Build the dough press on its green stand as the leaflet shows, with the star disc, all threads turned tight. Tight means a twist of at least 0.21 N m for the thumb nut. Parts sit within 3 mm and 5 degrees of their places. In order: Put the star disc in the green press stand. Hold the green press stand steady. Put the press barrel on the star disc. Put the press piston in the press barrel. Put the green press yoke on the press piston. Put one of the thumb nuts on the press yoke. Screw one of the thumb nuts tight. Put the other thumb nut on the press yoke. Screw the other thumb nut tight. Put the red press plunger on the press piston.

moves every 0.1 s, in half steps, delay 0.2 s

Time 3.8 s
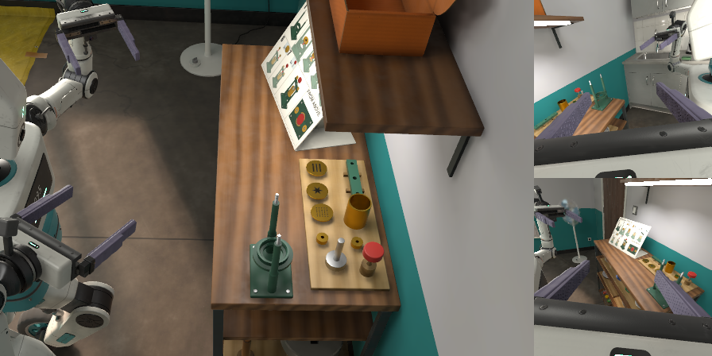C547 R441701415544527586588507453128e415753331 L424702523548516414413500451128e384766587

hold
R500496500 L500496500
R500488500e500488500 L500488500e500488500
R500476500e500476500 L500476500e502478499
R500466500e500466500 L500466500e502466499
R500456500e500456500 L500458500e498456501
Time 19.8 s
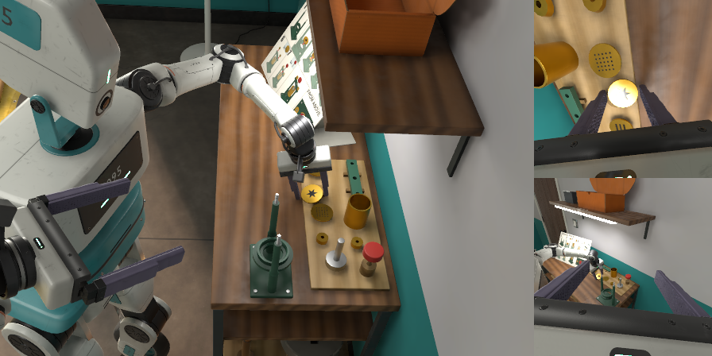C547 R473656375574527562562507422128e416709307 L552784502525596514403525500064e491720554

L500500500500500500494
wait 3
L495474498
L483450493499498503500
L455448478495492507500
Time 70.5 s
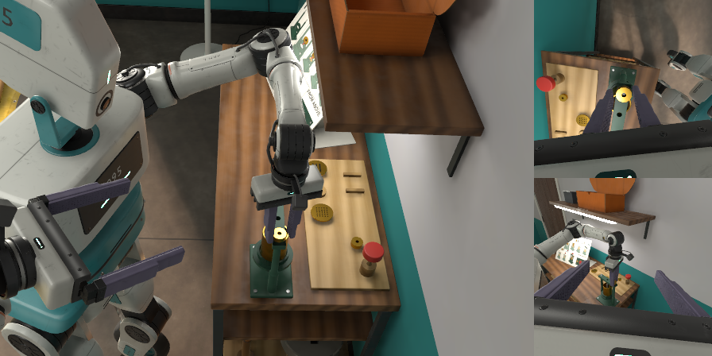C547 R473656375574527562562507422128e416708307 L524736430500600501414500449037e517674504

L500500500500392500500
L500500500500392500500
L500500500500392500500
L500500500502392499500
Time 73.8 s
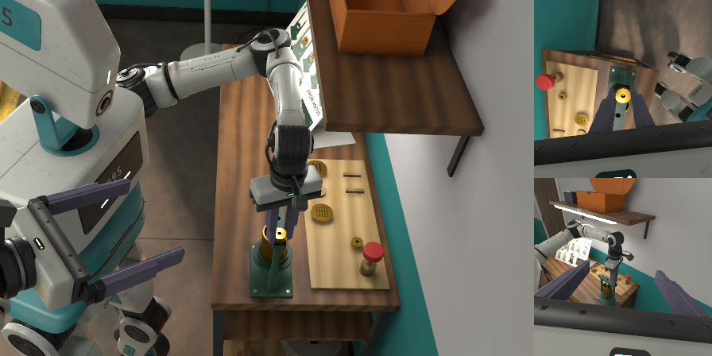C547 R473656375574527562562507422128e415708307 L524736429500600500403500475027e518676504

L502500504501608502500
L502500504500608500500
L504500503500608500500e503510501
L504500503500610500500
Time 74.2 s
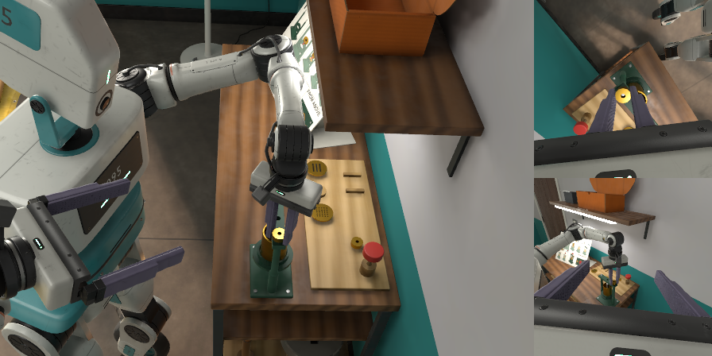C547 R473656375574527562562507422128e415708307 L524736429500600500417500555027e519679503

L504500503500610500500
L504500503500608500500
L504500503500608500500
L504500503500608500500e502508499
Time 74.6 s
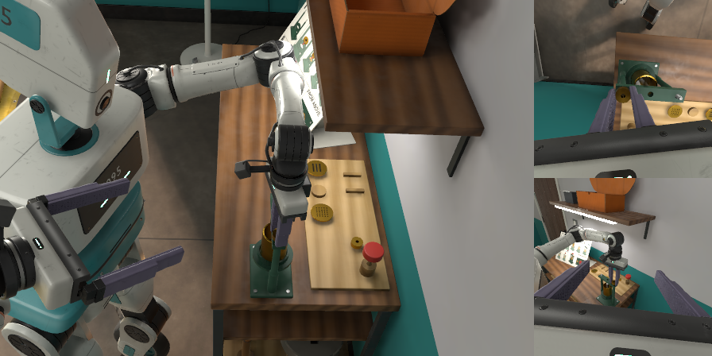C547 R473656375574527562562507422128e415708307 L524736429499600500496500600027e520683503

L503500501500608500500
L503500501500608500500
L503500501500600500500
L503500501500562500500
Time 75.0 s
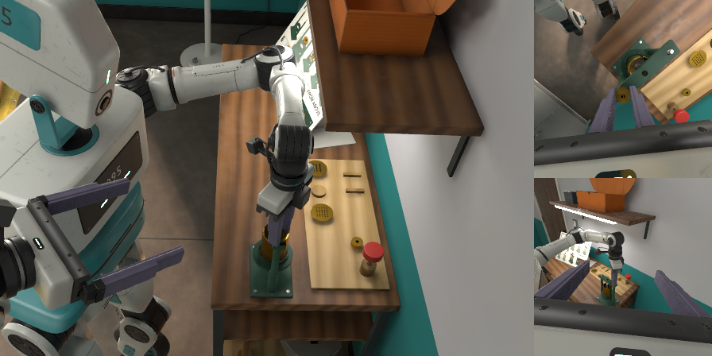C547 R473656375574527562562507422128e415708307 L524737429499600501572500570027e520685502

L503500501500522500500
hold
hold
L503500501500498500510
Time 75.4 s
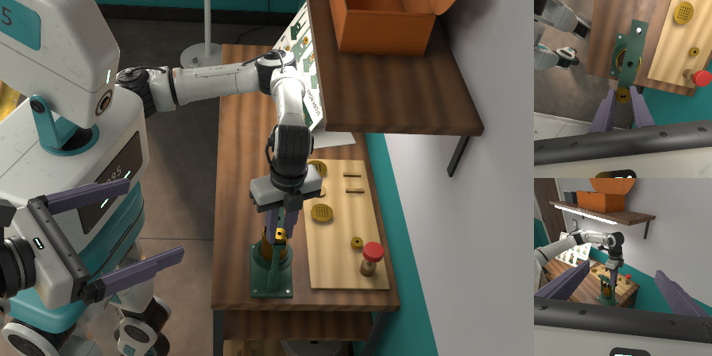C547 R473656375574527562562507422128e415708307 L524737430500600501593500538027e520687502

hold
hold
hold
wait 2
L499500498500492500500
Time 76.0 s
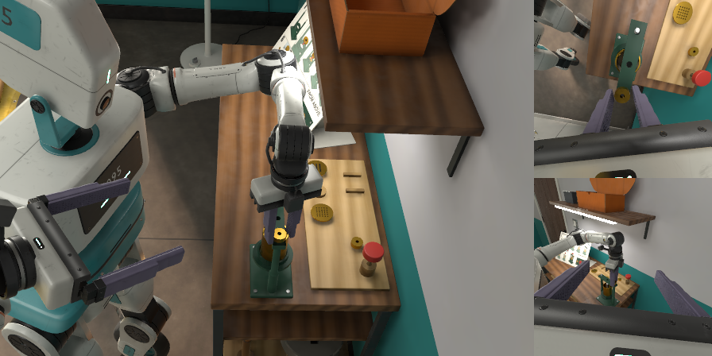C547 R473656375574527562562507422128e415708307 L524737430500600501593500538037e520687502

L499500498500454500500e497488504
L499500498500412500500
L500500500500394500500
L500500500500392500500
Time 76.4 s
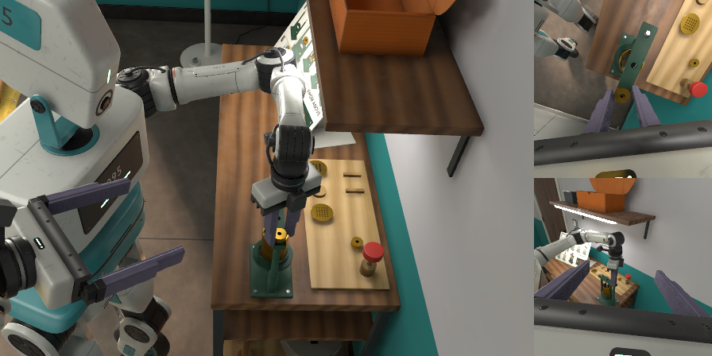C547 R473657375574527562562507422128e415708307 L524737429500600501580500560037e520685502

L500500500500392500500
L500500500500392500500e496484505
L500500500500392500500
L500498500500392500500
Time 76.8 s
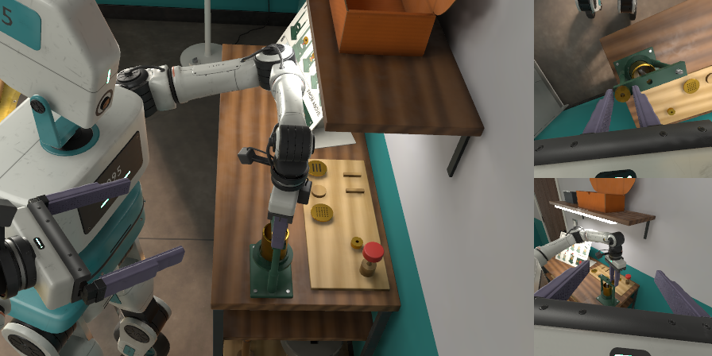C547 R473656375574527562562507422128e415708307 L524737429499600500510500600037e520683503

L500498500500390500500
L500500500502390499500
L500500500502392499500e495482503
L500500500499392498500
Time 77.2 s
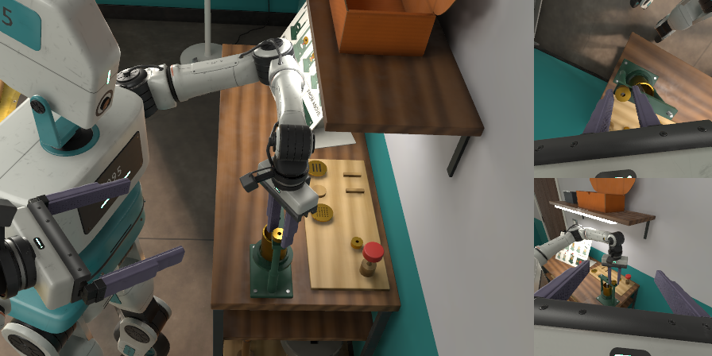C547 R473656375574527562562507422128e416708307 L524736430499600501425499566037e519680503

L500500500499392498500
L500500500500392500500
L500498500500392500500
L500500500500392500500e493480504
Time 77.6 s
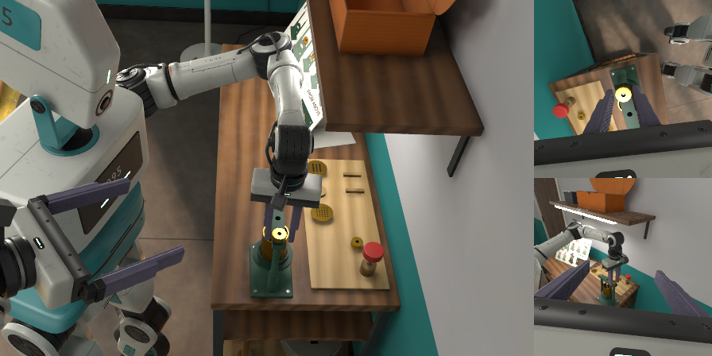C547 R473656375574527562562507422128e416708307 L524736430500600500400500499037e518677504

L500500500500392500500
L500500500500392500500
L500500500500392500500
L500500500500390500500e491478500
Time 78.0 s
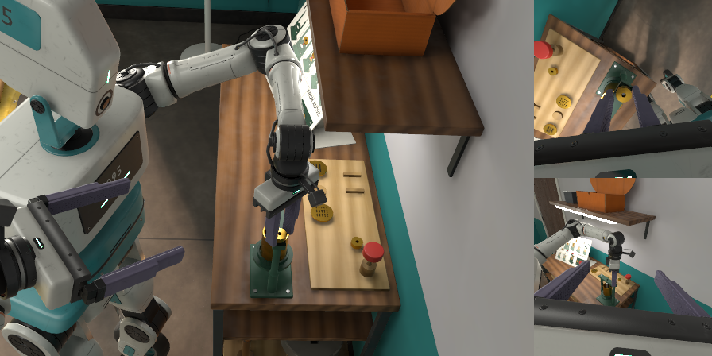C547 R473656375574527562562507422128e415708307 L524736429499600500441500419037e516672504

L500500500502390499500
L500498500502392499500
L499500498500392500500
L500500500500392500500
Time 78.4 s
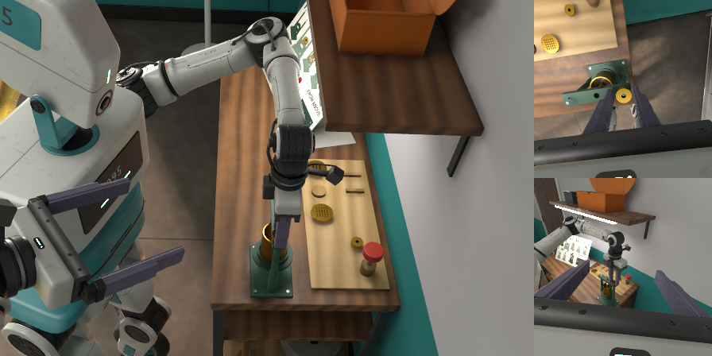C547 R473656375574527562562507422128e415708307 L524736430500600501511501401037e515669504

L500500500500392500500e487474497
L500498500502400499500
L498498501500438500500
L500500500500478500500
